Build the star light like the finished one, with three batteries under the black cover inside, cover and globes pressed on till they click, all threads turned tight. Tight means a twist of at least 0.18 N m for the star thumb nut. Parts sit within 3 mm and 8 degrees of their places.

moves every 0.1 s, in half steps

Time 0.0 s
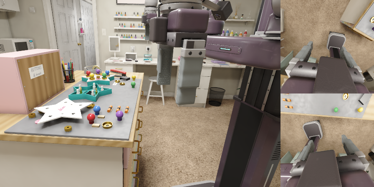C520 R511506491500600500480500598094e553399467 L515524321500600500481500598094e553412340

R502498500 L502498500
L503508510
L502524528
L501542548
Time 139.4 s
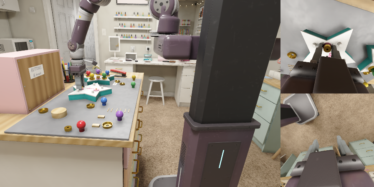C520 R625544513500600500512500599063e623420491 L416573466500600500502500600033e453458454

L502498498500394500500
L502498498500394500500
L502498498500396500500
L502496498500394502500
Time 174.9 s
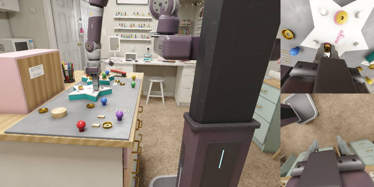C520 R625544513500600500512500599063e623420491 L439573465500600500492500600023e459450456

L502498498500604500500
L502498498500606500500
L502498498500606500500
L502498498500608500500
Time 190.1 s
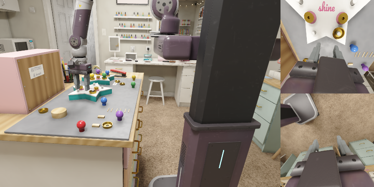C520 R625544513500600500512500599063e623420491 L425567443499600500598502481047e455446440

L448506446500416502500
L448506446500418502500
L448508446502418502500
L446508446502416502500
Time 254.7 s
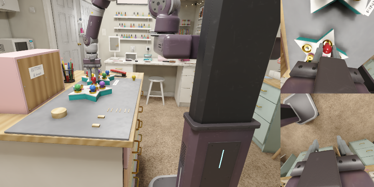C520 R625544513500600500512500599063e623420490 L429567487500600500600500509029e460451468

L502506498
L502508498
L502510498
L502506498
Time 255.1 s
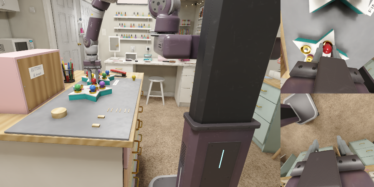C520 R625544513500600500512500599063e623420490 L429569487500600500600500509029e460452468

hold
hold
L500512498
L502522498
L502522498
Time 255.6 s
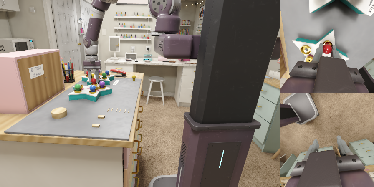C520 R626544513500600500512500599063e623420491 L429570487500600500600500509029e460453468

L502520498
L502512498
L502502498
L502500498
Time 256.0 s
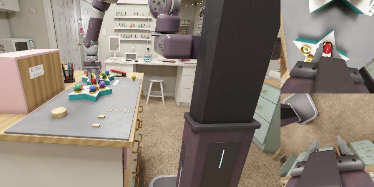C520 R626544513500600500512500599063e623421490 L429570487500600500600500509029e460453468

hold
hold
L502500498500500500512
hold
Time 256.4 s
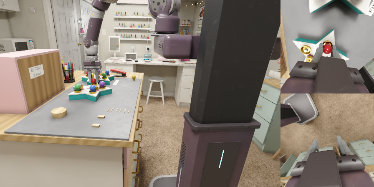C520 R625544513500600500512500599063e623420490 L429570487500600500600500509034e460453468

hold
hold
L502492498
L502468498
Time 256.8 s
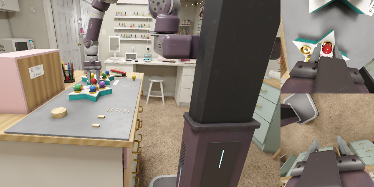C520 R625544513500600500512500599063e623420490 L429570487500600500600500509041e460453468

L508444505
L530448530
L556466556
L571490573
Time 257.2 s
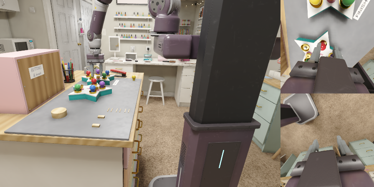C520 R625543513500600500512500599063e623420490 L435561493499600500600501509041e466445471

L574506580
L576514580
L576514580
L578512582
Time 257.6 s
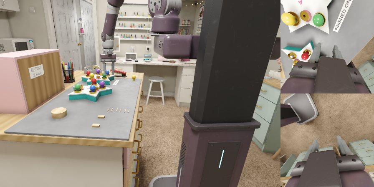C520 R625544513500600500512500599063e623420490 L450563511499600499600501509041e475446483

L578512580
L578512582
L576514582
L576514582
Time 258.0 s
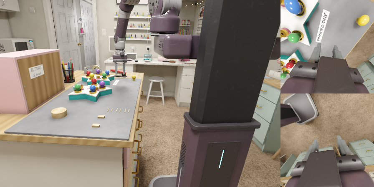C520 R625544513500600500512500599063e623420490 L466566528499600499600501509041e486451493

L576512582
L576512580
L575512578
L561512565502500498500
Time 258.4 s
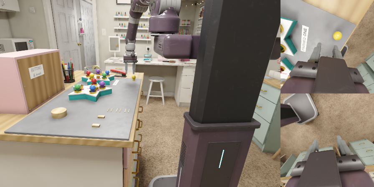C520 R626544513500600500512500599063e623420490 L482569545499600499600501509041e498459502

L549508550
L526504526
L509500509
hold
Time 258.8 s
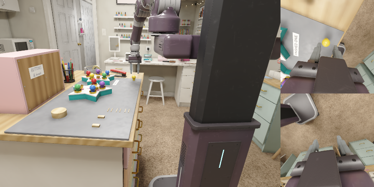C520 R626544513500600500512500599063e623420490 L488570552500600500600500509041e502464504

hold
hold
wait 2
L498498496
hold
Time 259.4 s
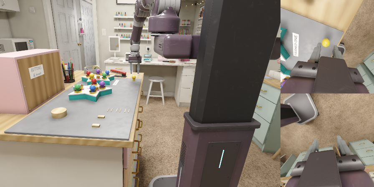C520 R626544513500600500512500599063e623420490 L488570552500600500600500509041e502464504

hold
hold
L496514500
L492532501
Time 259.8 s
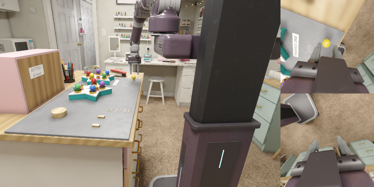C520 R626544513500600500512500599063e623420490 L488572552500600500600500509041e501465504

L494538502
L498536500
L500524498
L500512498
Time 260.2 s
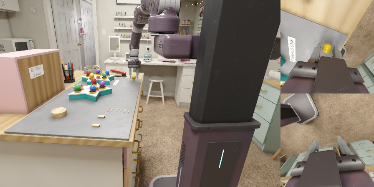C520 R625544513500600500512500599063e623420490 L487579553500600500600500509041e501473505

hold
hold
L500498498500500500474
L500498498
